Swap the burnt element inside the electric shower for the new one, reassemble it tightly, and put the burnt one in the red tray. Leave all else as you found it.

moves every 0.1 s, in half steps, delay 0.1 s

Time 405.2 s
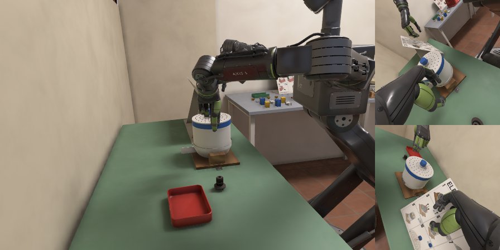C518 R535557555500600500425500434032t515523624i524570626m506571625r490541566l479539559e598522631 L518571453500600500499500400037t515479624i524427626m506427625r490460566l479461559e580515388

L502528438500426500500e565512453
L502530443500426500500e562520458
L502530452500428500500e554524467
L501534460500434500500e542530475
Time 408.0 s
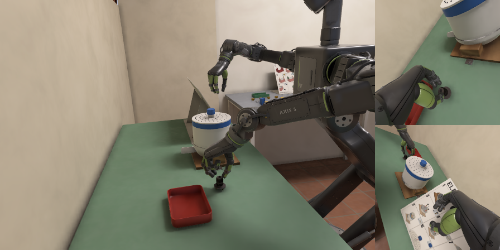C518 R535558554500600500425500434032t515523624i524570626m506571625r490541566l479539559e598522631 L518603431500600500588500453026t515472623i523432625m506431624r490460566l479461559e596528377

L503512500
L501504501
L501502501
hold
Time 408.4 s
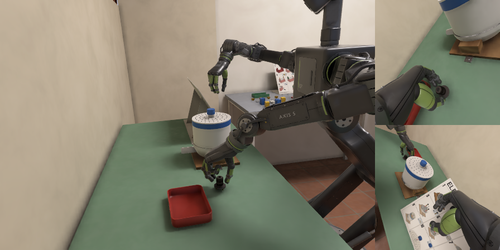C518 R535557554500600500425500434032t515523624i524570626m506571625r490541566l479539559e598522631 L518605431500600500588500453033t515477625i524429625m506430625r490460566l478461560e596529377

hold
Lt500493500i500505500m500504500
hold
Lt500494500i500505500m500504500
Lt500495500i500506500m500504500
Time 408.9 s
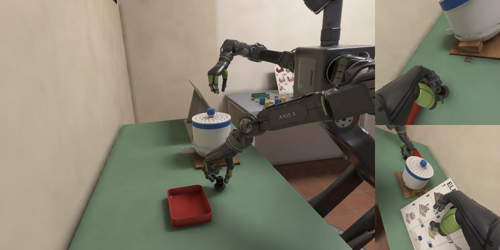C518 R535557554500600500425500434032t515523624i524570626m506571625r490541566l479539559e598522631 L518606431500600500588500453023t515472625i524434625m506433625r490460566l478461560e596529377

Lt500495500i500505500m500504500
Lt500495500i500506500m500504500
Lt500500499i499500499m500505500
Lt500496499i499503499m501500500
